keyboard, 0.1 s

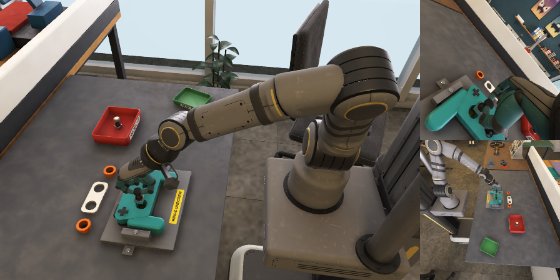R -159 594 434, 0 100 0, -100 0 5, 6, tips 14 25 91, 15 50 92, 6 37 53. Base. Camera 1560, 1 70 72, 100 -1 0

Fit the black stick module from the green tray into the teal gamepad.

> x6
